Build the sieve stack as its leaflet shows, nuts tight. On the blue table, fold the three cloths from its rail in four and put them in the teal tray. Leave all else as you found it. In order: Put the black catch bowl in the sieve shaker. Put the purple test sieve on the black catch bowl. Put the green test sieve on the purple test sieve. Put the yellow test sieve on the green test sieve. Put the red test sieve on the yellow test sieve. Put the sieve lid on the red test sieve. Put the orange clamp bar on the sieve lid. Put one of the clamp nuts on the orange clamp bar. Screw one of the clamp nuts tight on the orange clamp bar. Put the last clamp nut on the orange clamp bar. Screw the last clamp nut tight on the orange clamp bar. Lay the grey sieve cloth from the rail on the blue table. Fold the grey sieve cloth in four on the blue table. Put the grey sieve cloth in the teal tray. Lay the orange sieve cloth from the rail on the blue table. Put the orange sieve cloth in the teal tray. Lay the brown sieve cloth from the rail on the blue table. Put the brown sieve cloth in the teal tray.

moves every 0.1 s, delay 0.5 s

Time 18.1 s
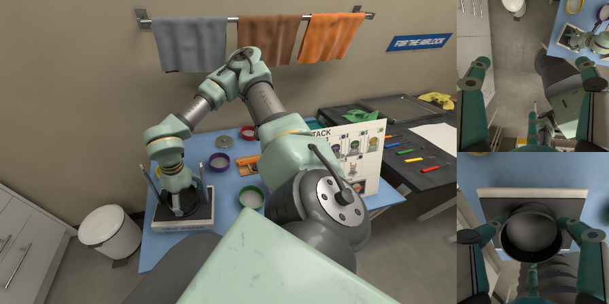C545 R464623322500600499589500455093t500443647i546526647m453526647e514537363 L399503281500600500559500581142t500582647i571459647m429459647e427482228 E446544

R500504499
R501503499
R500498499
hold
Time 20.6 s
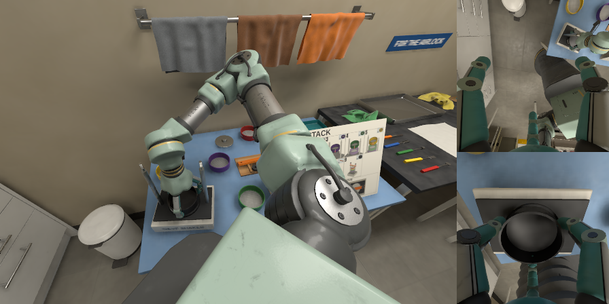C545 R463626322500600500589500455095t500442647i547526647m452527647e513539363 L399503281500600500559500581142t500582647i571459647m429459647e427482228 E446544

Rt500503500i495497500m505497500
Rt500499500i501500500m499500500
Rt500498500i502501500m498501500
Rt500497500i503501500m498501500
Rt500496500i503502500m497502500
Rt500491500i510506500m490506500
Rt500493500m492505500
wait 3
Ri500501500
hold
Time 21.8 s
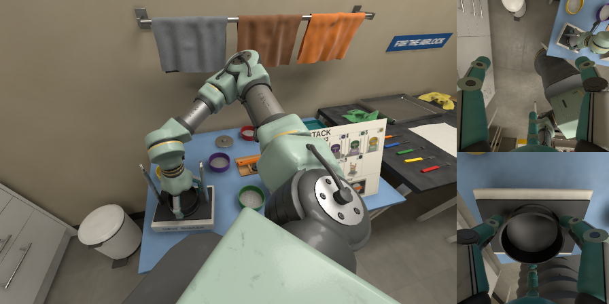C545 R463626322500600500589500455111t500435647i554530647m445531647e513539363 L399503281500600500559500581142t500582647i571459647m429459647e427482228 E446544

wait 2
R501489498
R501477498i501501500m499501500
R500461498
R500450499t500499500m499501500
R500443499
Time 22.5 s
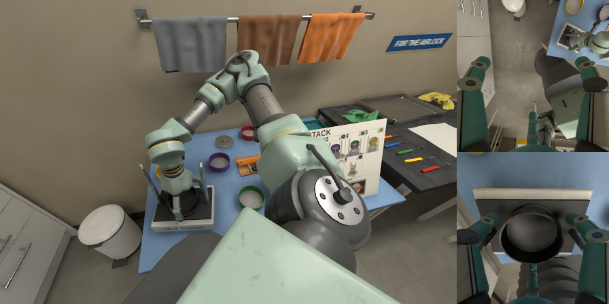C545 R463626322500600500589500455118t500432647i558533647m442533647e513539363 L399503281500600500559500581142t500582647i571459647m429459647e427482228 E446544

R500440498500500499500i501500500m499501500
R500440498e511465490
R500440498t500499500i501501500m498501500
R500441499
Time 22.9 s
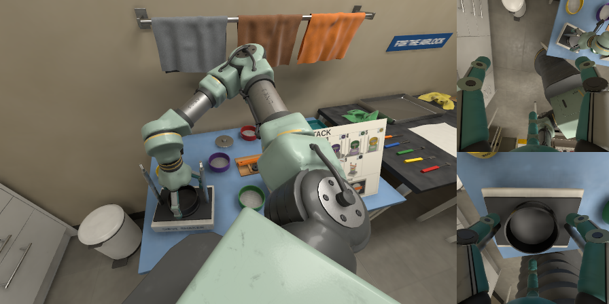C545 R463615322499600500589501455120t500432647i559534647m441533647e516533363 L399503281500600500559500581142t500582647i571459647m429459647e427482228 E446544

R500442501t500498500i501501500
R503447511
R506456524i502500500
R509471538
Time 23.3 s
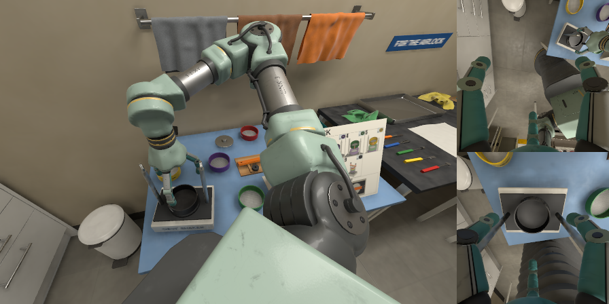C545 R463595322500600500589500455122t500431647i560534647m440534647e521521360 L399503281500600500559500581142t500582647i571459647m429459647e427482228 E446544

R511486549i501501500m499501500
R513495554
R513500555501501500500e523508502
R515506553
